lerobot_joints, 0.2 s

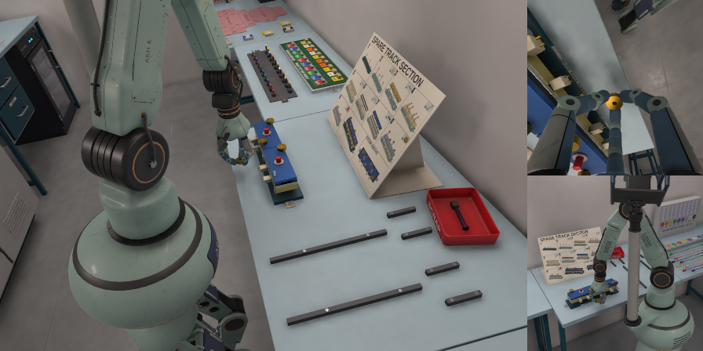R joints -49 20 139 -14 17 -65, 201 241 53, 0 0 -100, -59 81 0, 19, tips 0 -18 146, 14 8 146, -16 10 147. Torso joints 308. Base. Camera 179 -620 677, 7 77 -63, 97 -20 -13
{"j1.pos": -48.6, "j2.pos": 20.2, "j3.pos": 139.4, "j4.pos": -13.8, "j5.pos": 17.4, "j6.pos": -64.6, "grip.pos": 13, "thumb_x.pos": 0.0, "thumb_y.pos": -17.6, "thumb_z.pos": 146.3, "index_x.pos": 14.3, "index_y.pos": 7.7, "index_z.pos": 146.1, "middle_x.pos": -16.0, "middle_y.pos": 9.6, "middle_z.pos": 146.6, "t1.pos": 308.1, "forward.pos": 0.0, "left.pos": 0.0, "turn_left.pos": 0.0}

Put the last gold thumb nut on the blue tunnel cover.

{"j1.pos": -44.8, "j2.pos": 13.8, "j3.pos": 142.6, "j4.pos": -11.3, "j5.pos": 20.1, "j6.pos": -84.4, "grip.pos": 3, "thumb_x.pos": 0.0, "thumb_y.pos": -6.1, "thumb_z.pos": 141.1, "index_x.pos": 1.3, "index_y.pos": 1.7, "index_z.pos": 139.1, "middle_x.pos": -1.0, "middle_y.pos": -0.4, "middle_z.pos": 138.6, "t1.pos": 308.1, "forward.pos": -0.2, "left.pos": 0.0, "turn_left.pos": 0.0}
